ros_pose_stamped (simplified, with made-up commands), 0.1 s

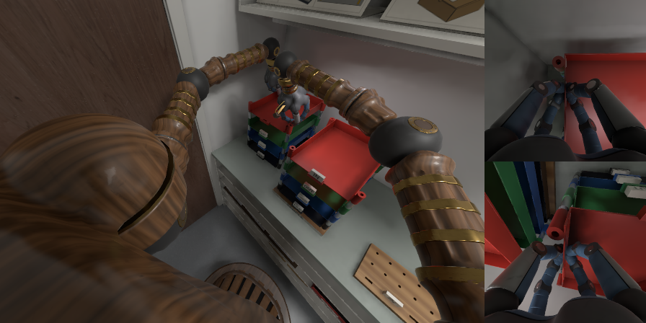R 779 245 300, 34 -23 -91, 76 64 12, 1, tips 0 -10 177, 10 4 176, 0 11 178, -11 -2 177. L 991 450 300, 50 -7 -86, 46 -82 34, 1, tips 0 11 176, 10 -1 177, 1 -10 177, -10 1 176. Base. Head 38 49. Camera 101 52 769, 51 39 -76, 61 -79 0
right_pose: {position: {x: 0.7789, y: 0.2453, z: 0.2997}, orientation: {x: 0.425, y: 0.880, z: -0.032, w: 0.208}}
right_gripper: {position: 0.0010}
right_thumb: {thumb_x: 0.0000, thumb_y: -0.0099, thumb_z: 0.1768}
right_index: {index_x: 0.0097, index_y: 0.0035, index_z: 0.1756}
right_middle: {middle_x: 0.0000, middle_y: 0.0108, middle_z: 0.1781}
right_ring: {ring_x: -0.0105, ring_y: -0.0016, ring_z: 0.1769}
left_pose: {position: {x: 0.9906, y: 0.4498, z: 0.2998}, orientation: {x: 0.924, y: 0.280, z: 0.238, w: 0.111}}
left_gripper: {position: 0.0009}
left_thumb: {thumb_x: 0.0000, thumb_y: 0.0106, thumb_z: 0.1759}
left_index: {index_x: 0.0099, index_y: -0.0007, index_z: 0.1771}
left_middle: {middle_x: 0.0007, middle_y: -0.0100, middle_z: 0.1771}
left_ring: {ring_x: -0.0102, ring_y: 0.0009, ring_z: 0.1761}
base: {forward: 0.0000, left: 0.0000, turn_left: 0.000}
head: {pan: 0.656, tilt: 0.863}

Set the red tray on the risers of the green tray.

right_pose: {position: {x: 0.7793, y: 0.2432, z: 0.2906}, orientation: {x: 0.429, y: 0.878, z: -0.041, w: 0.208}}
right_gripper: {position: 0.0000}
right_thumb: {thumb_x: 0.0030, thumb_y: 0.0291, thumb_z: 0.1398}
right_index: {index_x: -0.0411, index_y: -0.0004, index_z: 0.1203}
right_middle: {middle_x: -0.0003, middle_y: -0.0434, middle_z: 0.1183}
right_ring: {ring_x: 0.0375, ring_y: 0.0044, ring_z: 0.1308}
left_pose: {position: {x: 0.9899, y: 0.4493, z: 0.2921}, orientation: {x: 0.924, y: 0.278, z: 0.238, w: 0.109}}
left_gripper: {position: 0.0000}
left_thumb: {thumb_x: 0.0030, thumb_y: -0.0234, thumb_z: 0.1469}
left_index: {index_x: -0.0441, index_y: 0.0063, index_z: 0.1151}
left_middle: {middle_x: 0.0017, middle_y: 0.0450, middle_z: 0.1121}
left_ring: {ring_x: 0.0359, ring_y: -0.0143, ring_z: 0.1301}
base: {forward: 0.0000, left: 0.0002, turn_left: 0.000}
